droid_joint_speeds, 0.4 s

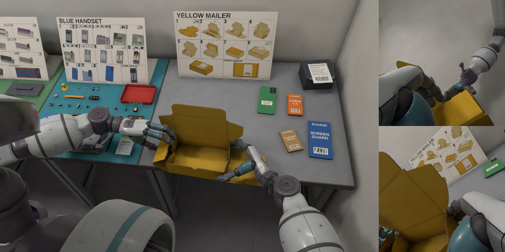R joints 17 56 -23 103 133 -30 -13, 564 -223 40, -7 94 -33, 100 7 0, 119, tips 21 -18 148, 30 130 151, 6 130 154. L joints 51 48 -58 104 140 -39 -94, 556 8 69, 5 -72 -69, -5 69 -73, 79, tips 21 -9 153, 30 -107 154, 6 -108 154. Torso joints 497. Base. Camera 22 -358 986, 55 25 -79, 29 -95 -10

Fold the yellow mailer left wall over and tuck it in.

[0.00, 0.00, 0.00, 0.01, 0.00, 0.00, 0.00, 0.05, 0.000, 0.000, 0.000, 0.000, 0.000, 0.000, 0.000, 0.000, 0.000, 0.14, -0.08, -0.16, -0.03, -0.09, 0.09, 0.10, 0.46, -0.001, -0.013, 0.001, 0.000, 0.021, 0.000, 0.000, 0.021, 0.000, -0.001, 0.000, 0.000, 0.000]
